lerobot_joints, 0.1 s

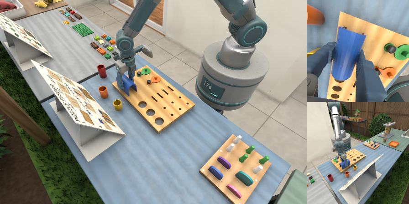R joints 32 43 102 0 35 -123, 500 -295 63, -1 1 -100, -100 -1 1, 55. Torso joints 162. Base. Camera 853 294 729, -41 -47 -78, -76 65 1
{"j1.pos": 32.3, "j2.pos": 43.1, "j3.pos": 101.8, "j4.pos": 0.4, "j5.pos": 35.3, "j6.pos": -123.1, "grip.pos": 61, "t1.pos": 162.3, "forward.pos": 0.0, "left.pos": 0.0, "turn_left.pos": 0.0}

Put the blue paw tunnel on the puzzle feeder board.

{"j1.pos": 32.3, "j2.pos": 43.8, "j3.pos": 101.8, "j4.pos": 0.4, "j5.pos": 34.6, "j6.pos": -123.2, "grip.pos": 51, "t1.pos": 162.3, "forward.pos": 0.0, "left.pos": 0.2, "turn_left.pos": 0.0}
